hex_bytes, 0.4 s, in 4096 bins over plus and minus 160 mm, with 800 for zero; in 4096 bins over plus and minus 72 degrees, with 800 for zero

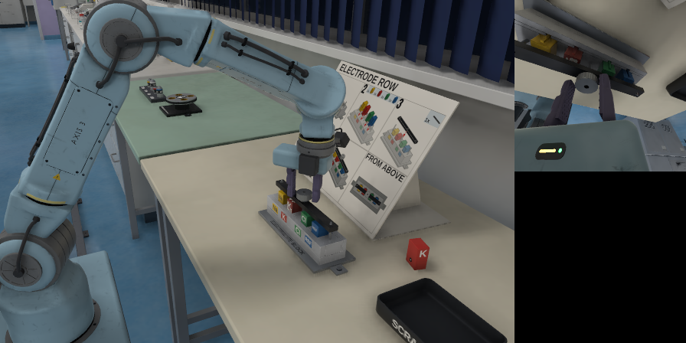R 104 387 719, 0 100 0, 89 0 -46, 39. Base. Camera 484, 0 43 90, 100 1 0

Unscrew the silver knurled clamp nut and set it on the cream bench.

75D7B67FE801801CF9763800800800
